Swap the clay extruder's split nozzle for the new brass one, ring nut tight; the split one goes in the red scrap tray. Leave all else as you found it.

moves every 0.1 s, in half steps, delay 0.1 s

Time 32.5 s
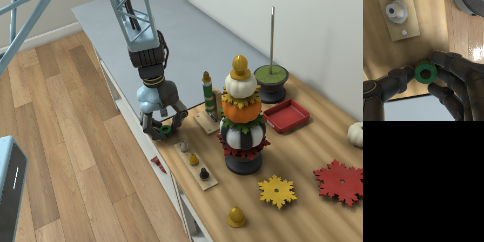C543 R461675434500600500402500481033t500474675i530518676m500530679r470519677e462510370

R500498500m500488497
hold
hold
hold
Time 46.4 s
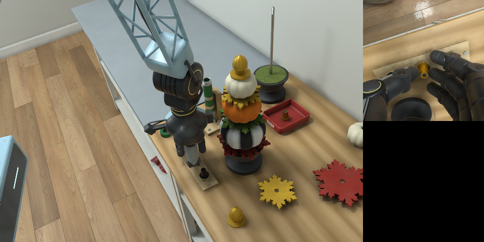C543 R481669400499600509489491599013t500482676i530517678m500518678r470516678e459495352

Rt500502498i500499499m500498499r500500499
Rt500505497i500499499m500497498r500498499
Rt500507497i500497499m500496498r500497499
Rm500495498
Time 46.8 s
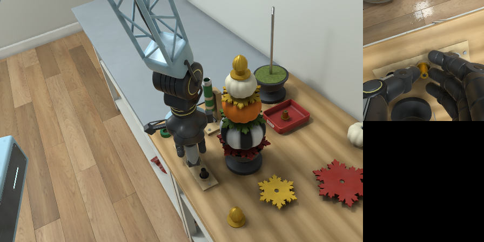C543 R481669400499600509489490599011t500483675i530515678m500517678r470515677e459495352

Rm500494498
R500498500m500493498
R500488500i500499500r500499500
R500476500
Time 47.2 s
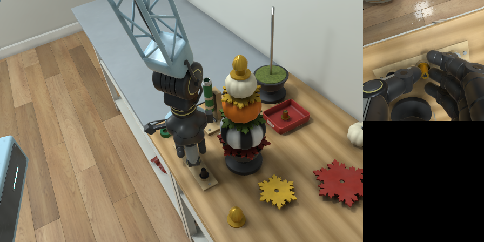C543 R481669400499600509489490599010t500484675i530513677m500518678r470513677e459495352

R500454503500498500500t500504499
R498434510500494500500r500499500
R496414531500486500500
R495404548499476501500
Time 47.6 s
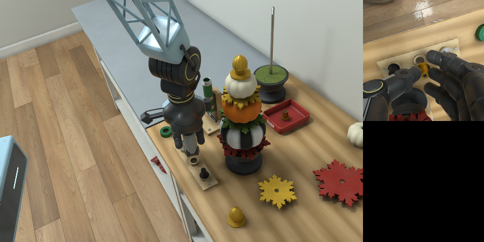C543 R481659402499600510487490599010t500484675i530512677m500517678r470512677e455490348

R500400568499466501500
R508400580499460501500
R517406590499454501500
R528414596500450503500i500499500m500492498
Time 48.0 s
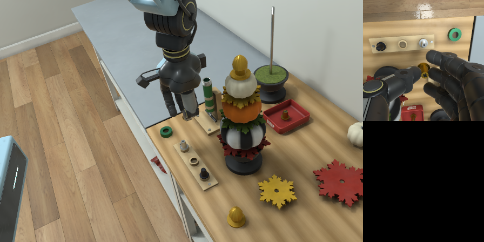C543 R481638416497600508463491593010t500484675i530512677m500517679r470511677e449483342

R541434595501448501500
R551452591501448501500
R550474581501454501500
R545490567503464500500
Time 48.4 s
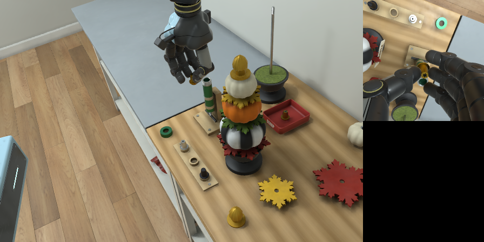C543 R489625434493600506432491573009t500484675i530511677m500517679r470511677e454488344

R533500545503474500500
R521504529501484499500
R511504515501492499500
hold
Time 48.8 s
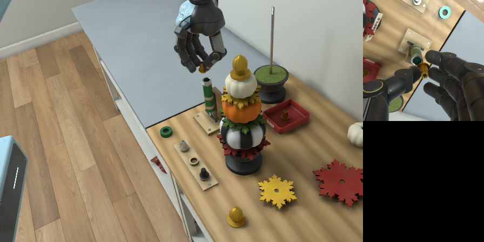C543 R495625443492600505421490561009t500484675i530511677m500517679r470511677e462496349

hold
hold
Rt500505499m500491497r500499500
R500504497
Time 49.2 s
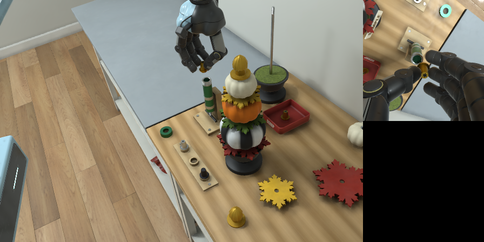C543 R495625444492600506421490560009t500484675i530511677m500517679r470511677e462496349

R502506493
R502510493
R502510493t500506498i500499500r500499500
R502510493
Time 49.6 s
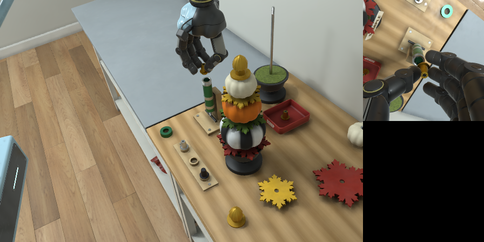C543 R496627443492600506421490560009t500484676i530511677m500517679r470511677e462497349

R505510493
R505510493t500505498
R502510493t500504499m500492497
R500510494r500501500
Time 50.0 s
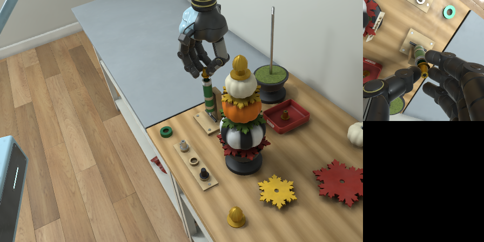C543 R496629441492600506421490560009t500484676i530510677m500517679r470510677e463497349

R500510497
R500510500t500504499i500501500
R500510500m500493497
R500510500t500503499m500493498
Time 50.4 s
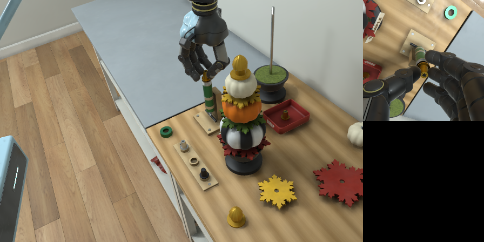C543 R496631441492600506421490560009t500484676i530511677m500517679r470511677e464498349

R500498500
hold
hold
hold
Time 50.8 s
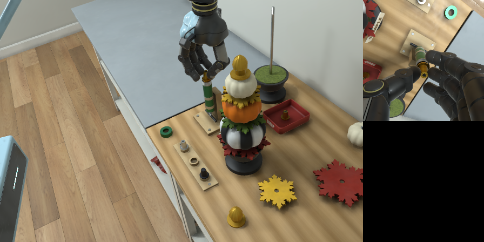C543 R496631441492600506421490560009t500483676i530511677m500516679r470511677e464498349

hold
hold
R500500500
R500502500m500494498
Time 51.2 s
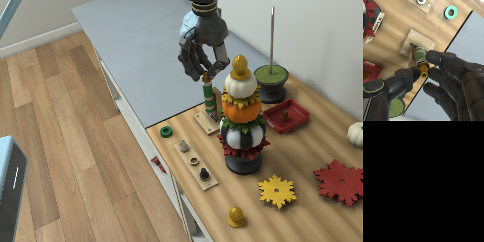C543 R496631441492600506421490560009t500483676i530511677m500516679r470511677e464498349

R500504500r500501501
R500504500
R500504500
R500504500
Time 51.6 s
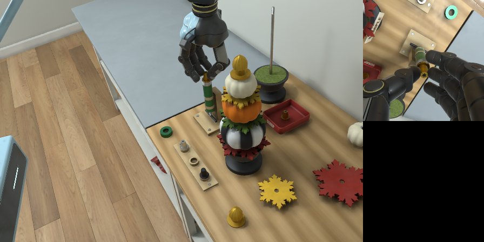C543 R496632441492600506421490560009t500483676i530511677m500516679r470512678e464499349

R500506500t500503499
R500500500i500501500m500495498
hold
hold
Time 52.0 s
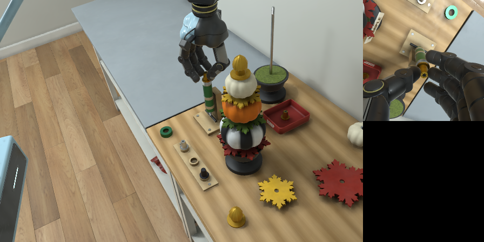C543 R496632441492600506421490560010t500483676i530512677m500517679r470512678e464499349

hold
hold
hold
R500500500500498500500t500502499
R500500500500496500500t500501499m500498499
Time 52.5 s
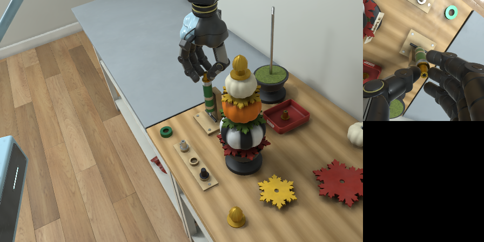C543 R496632441492600506421490560010t500483676i530512677m500517679r470512678e464499349

Rt500499500m500501500
Ri500501500r500501500
Rt500499500i500502500m500501500r500502500
R500498500t500499500m500501500
R500488500t500497500i500503500m500503500r500503500
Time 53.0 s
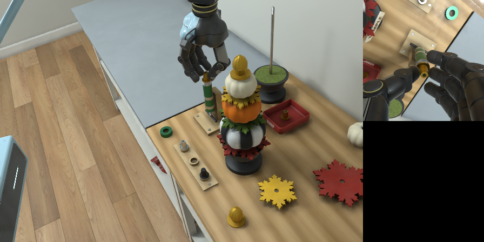C543 R496632441492600506420490559012t500482676i530513677m500518679r470513678e464499349

R499474499t500493500i500506500m500505500r500507500
R493462495501498499500t500492499i500510500m500507499r500510500
R486462491501496499500i500508500m500504499
R467484482499490499500t500497500i500505501
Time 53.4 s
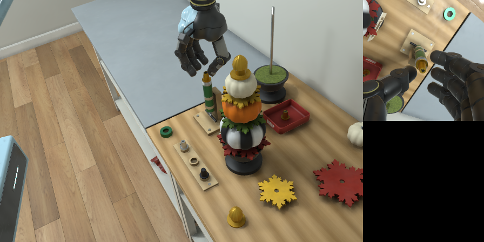C543 R496626440493600506419491558024t500476676i530521677m500523678r470521678e462496347

R449514474497486497500
R431550469497478494500t500496500i500504501m500503500r500504500
R422572468497470494500t500493500i500507500m500507500r500507500
R418592475497458494500t500490500i500510500m500510500r500510500
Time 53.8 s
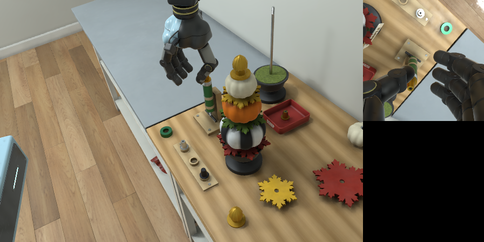C543 R485631435495600504413494548029t500473676i530525678m500526678r470525678e458492346

R420602487497448494500t500489500i500511500m500511500r500511500
R424606497497442494500
R433604504497440494500
R447590508499446496500
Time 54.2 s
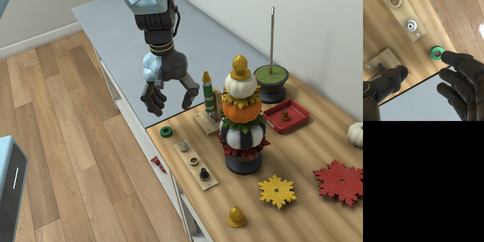C543 R469652432498600501401498513051t500462676i530536678m500537678r470536678e460496354

R461574508500456497500
R474552507501468499500
R486534505500480500500
R494516503500490500500
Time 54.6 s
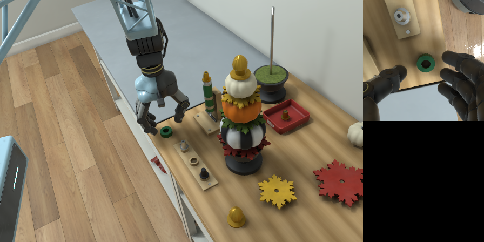C543 R462667434500600500401500484054t500461676i530537678m500538678r470537678e462505363

hold
hold
hold
R500508497
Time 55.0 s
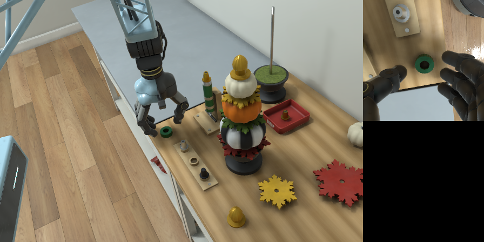C543 R461668434500600500402500481054t500461676i530537678m500538678r470537678e463507365

R499518499
R497526500
R499526501t500502500i500498500m500498500r500499500
R500524500t500505500i500495500m500495500r500495500
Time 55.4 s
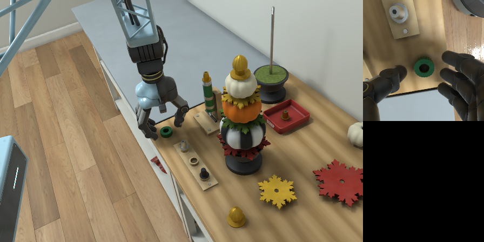C543 R461672434500600500402500481054t500461676i530537678m500538678r470537678e463509366

R500520500t500509500i500491500m500492500r500492500
R500512500t500511500i500489500m500489500r500489500
R500504500t500512500i500489500m500489500r500489500
Rt500503499i500499500m500499500r500499500
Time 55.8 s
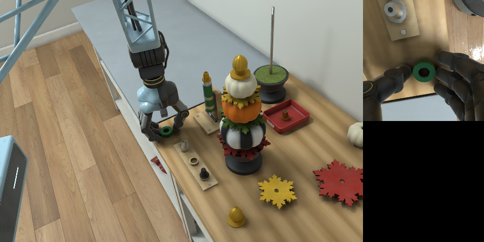C543 R461675434500600500402500481036t500469676i530528678m500529678r470528678e464511368

Rt500505498i500499499m500498499r500500499
Rt500508497i500499499m500496498r500500499
Ri500497499m500494498r500497499
Rt500508498i500497499m500493498
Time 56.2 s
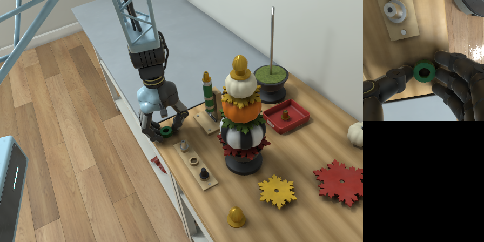C543 R461675434500600500402500481034t500472675i530525677m500529678r470526677e464511369

Ri500497499m500491498r500497499
R499498499r500498500
R499488499
R500474500
R506450503500492500500m500490498r500499500
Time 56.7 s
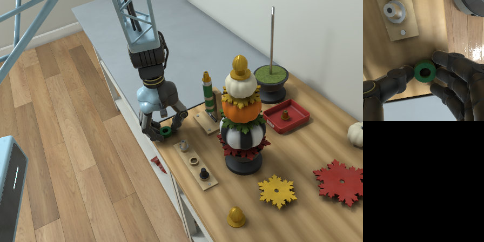C543 R461674434500600500402500481033t500473675i530522676m500530678r470523677e464511368

R510430505500482500500
R518406511500464500500
R528392515500450500500
R544384519500442500500
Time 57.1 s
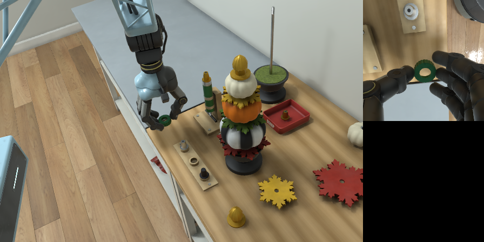C543 R463661435500600500405500468033t500473675i530522676m500530679r470522677e463504360

R557386518500440500500
R573390517499440501500
R583398516500442503500
R589412514501446501500
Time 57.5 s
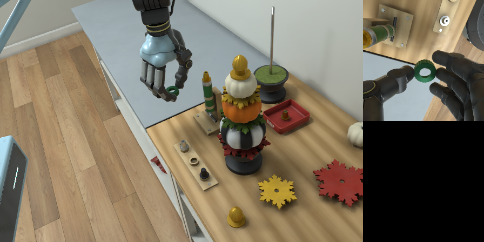C543 R475635439500600500430500429033t500473675i530522676m500530679r470522677e468501343

R589428511500452500500
R579454509500462500500
R565482508500470500500
R542516505500482500500
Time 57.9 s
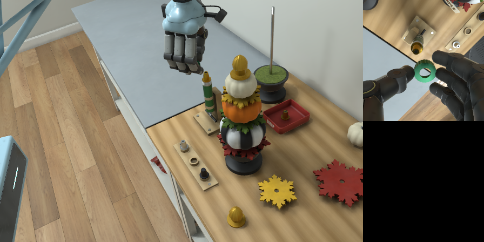C543 R490622442500600500453500412033t500473675i530522676m500530679r470522677e472504339

R521540502500490500500
R508544500
R503534500
R500518500
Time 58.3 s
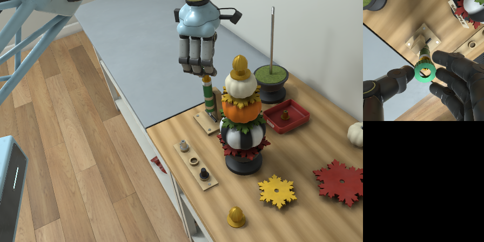C543 R496629442499600500462499408033t500473675i530522676m500530679r470522677e477510340

hold
hold
hold
Ri500499500m500489497
R500504497
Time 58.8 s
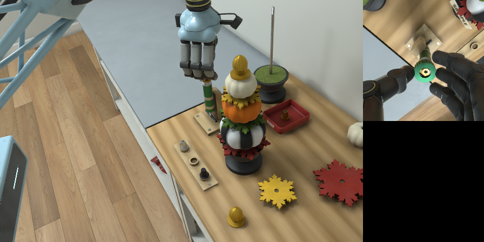C543 R496630442499600500462500408033t500473675i530522676m500530679r470522677e477511341

R502508496
R502512496
R500512497
R499512499
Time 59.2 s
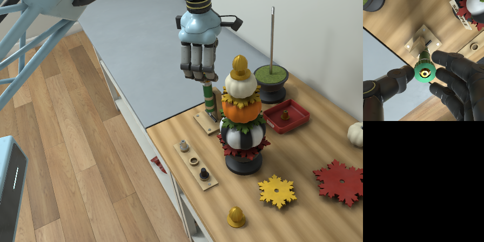C543 R497632442499600500462500408033t500473675i530521676m500530678r470522677e478511340

R500510500
R500510500
R500512500
R500512500e506508500
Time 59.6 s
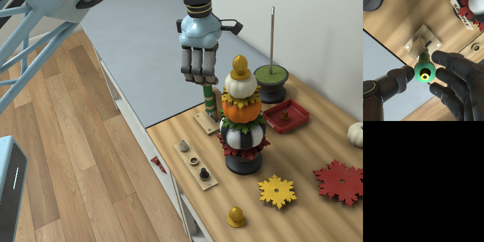C543 R496635442499600500462500408033t500473675i530521676m500530678r470522677e478512341

R501508499e506508500
R500500500
R500500500
hold
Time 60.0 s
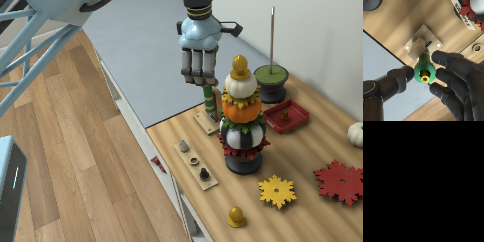C543 R496635442499600500462500408033t500473675i530521676m500530678r470522677e479513341

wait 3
R501500499500504500500
R500502497500528500500t500508498i500499500m500488497r500499500
R499502499499556499500
R499502499499578499500t500509498
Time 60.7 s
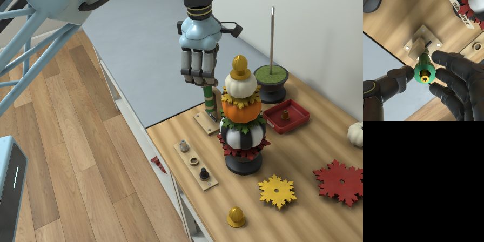C543 R496635442499600500455500411033t500473675i530521676m500529678r470522677e478512341

R499502499500592500500r500499500
R499502499500598500500
R497502500500598500500
R496502501500598500500
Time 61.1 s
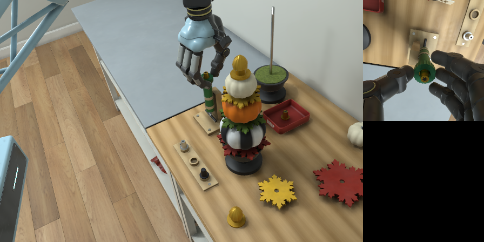C543 R497636441500600500412500453033t500473675i530520676m500529678r470521677e472506346

R497502500500598500500
R496502501499598501500
R496504501499598501500
R496504504499600499500
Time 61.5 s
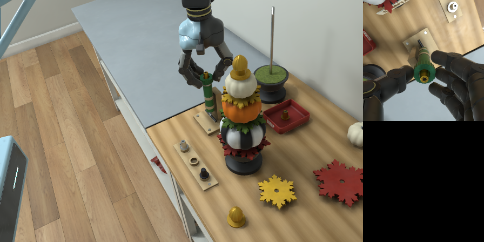C543 R496635441500600500402500521033t500472676i530520676m500529678r470521677e465501352

R496504504499602499500
R496502504500602500500
R496504504500602500500
R497504506500602500500
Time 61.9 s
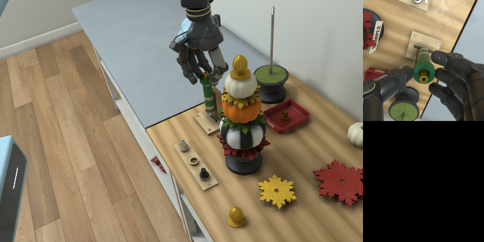C543 R496635441500600500441500581033t500472676i530520676m500528678r470521677e457497358

R497504506500602500500
R497504506500600500500
R498504507499600501500
R498504507500602500500
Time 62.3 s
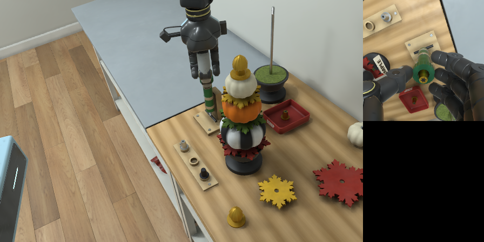C543 R496636441500600500518500598033t500471676i530520676m500527678r470521677e448494366

R500504506500602500500
R500504506500602500500
R500504506500602500500
R500504506499602499500
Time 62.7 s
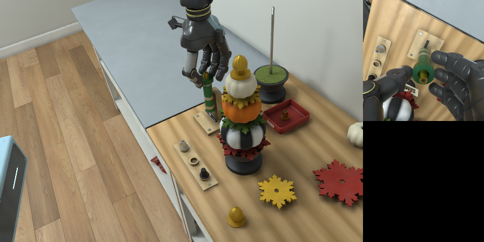C543 R496636442499600500574500568033t500471676i530520676m500527677r470521677e443493371

R500504506499602499500
R501504504499602499500
R501504504500602500500
R501504504500602500500
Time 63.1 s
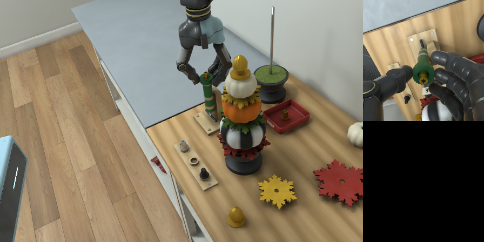C543 R496636442500600500600500501033t500471676i530520676m500527677r470521677e435493378

R500504503500600500500
R501504501499600499500
R501504501499602499500
R501504501499602499500
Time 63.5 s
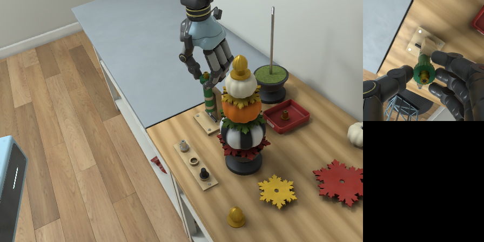C543 R496636442500600500576500435033t500472676i530520676m500528678r470521677e429494384

R500504500500602500500
R500504500500602500500
R500504500500602500500
R499504499497602500500
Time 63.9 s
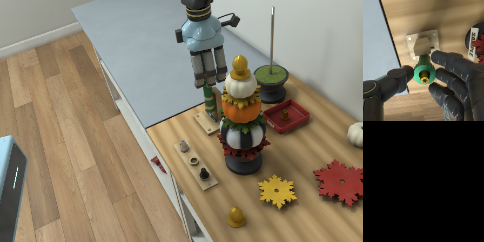C543 R496636442500600500512500401033t500473676i530520676m500529678r470521677e421496390

R499504499499602501500
R497506500500598500500
R497504500499586499500
R497504500499566499500t500506498m500493499
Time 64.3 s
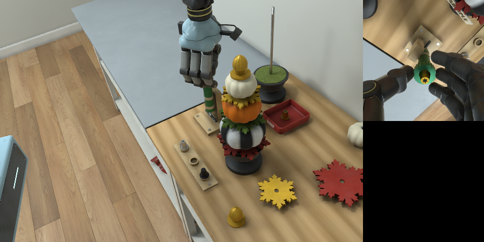C543 R497636442500600500444500417033t500473676i530520676m500529678r470521677e415499397

R497506500500536500500t500502500m500498500
R497504500500508500500t500499500m500501500
R497504500500490500500i500501500r500501500
R496504501500476500500t500499500i500502500m500501500r500502500
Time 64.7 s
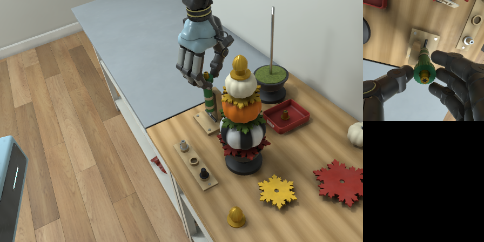C543 R497636442500600500421500438035t500472676i530520676m500530678r470521677e412501399

R499502499500456500500t500499500m500501500
R501500499500436500500t500496500i500505500m500504500r500505500
R500500500501416501500t500492500i500510501m500507500r500510501
R499500501501404501500t500490499i500513501m500508500r500512501
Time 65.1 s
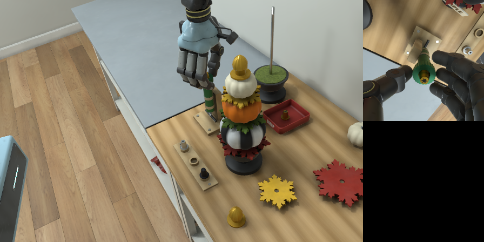C543 R496636442500600500442500418038t500470676i530522676m500532678r470523677e414500397

R500498500501400501500t500493499i500511501r500510501
R499500501500400500500t500497500m500502500
R501500501500398500500m500499500
R499500501501396501500m500498500
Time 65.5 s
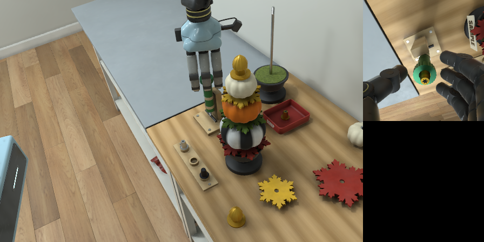C543 R496636442500600500509500400054t500461676i530535677m500539678r470535678e421496391

R500498500501396501500m500498500r500501500
R499500499501396501500
R499500499501396501500
R499500499501396501500
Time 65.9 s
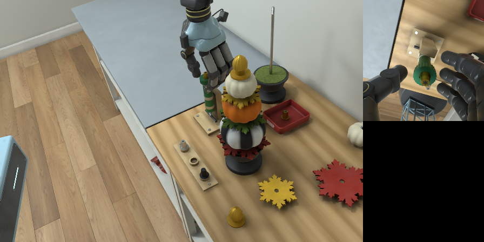C543 R496636442500600500574500433052t500461676i530536678m500537678r470536678e428494384

R500498500501396501500
R500498500501394501500
R499500499501394501500
R500500497501396501500
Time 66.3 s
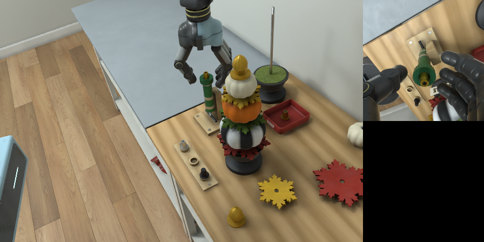C543 R496636442500600500600500502052t500461676i530536678m500537678r470536678e436493378

R499500499501396501500
R500500497501396501500
R500500497501396501500
R500500497503396500500
